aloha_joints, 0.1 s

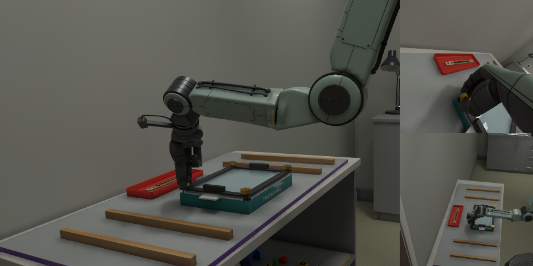R joints 13 12 87 -33 -83 65, 582 -217 78, 0 0 -100, 20 -98 0, 20, tips 20 37 149, 31 76 150, 8 76 150, -13 49 80. Torso joints 747. Base. Camera 274 880 370, 23 -96 -15, -97 -22 -6
[0.233, 0.216, 1.510, -0.578, -1.443, 1.132, 0.18, 0.020, 0.037, 0.149, 0.031, 0.076, 0.150, 0.008, 0.076, 0.150, -0.013, 0.049, 0.080, 0.747, 0.000, 0.000, 0.000]

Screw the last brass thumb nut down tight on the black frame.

[0.224, 0.234, 1.483, -0.597, -1.479, 1.198, 0.04, 0.020, 0.044, 0.147, 0.030, 0.073, 0.149, 0.008, 0.072, 0.148, -0.013, 0.049, 0.078, 0.747, 0.000, 0.000, 0.000]
